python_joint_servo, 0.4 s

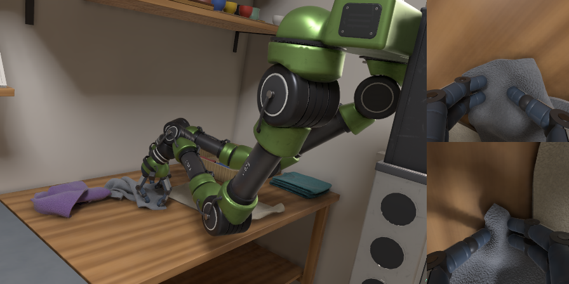R joints -17 42 60 -8 -62 -164, 746 -26 17, 0 4 -100, -100 -6 0, 20, tips 0 -18 143, 12 20 144, -12 20 145. L joints -19 23 93 -30 -90 -129, 617 89 21, 0 -5 -100, 79 62 -3, 25, tips 0 20 144, 12 -22 146, -12 -22 145. Torso joints 523. Base. Camera -288 884 533, 63 -74 -23, -73 -67 13
right.servo_j([-0.298, 0.729, 1.042, -0.143, -1.083, -2.863])
right.gripper.move(0.020)
right.move_thumb(0.000, -0.018, 0.143)
right.move_index(0.012, 0.020, 0.144)
right.move_middle(-0.012, 0.020, 0.145)
left.servo_j([-0.329, 0.400, 1.615, -0.525, -1.579, -2.254])
left.gripper.move(0.025)
left.move_thumb(0.000, 0.020, 0.144)
left.move_index(0.012, -0.022, 0.146)
left.move_middle(-0.012, -0.022, 0.145)
torso.move(0.523)
base.move(0.000, 0.000, 0.000)

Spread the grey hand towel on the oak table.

right.servo_j([-0.297, 0.729, 1.029, -0.144, -1.072, -2.862])
right.gripper.move(0.023)
right.move_thumb(0.000, -0.020, 0.145)
right.move_index(0.012, 0.019, 0.146)
right.move_middle(-0.012, 0.019, 0.146)
left.servo_j([-0.328, 0.401, 1.601, -0.521, -1.570, -2.250])
left.move_thumb(0.000, 0.021, 0.145)
left.move_index(0.012, -0.021, 0.146)
left.move_middle(-0.012, -0.021, 0.146)
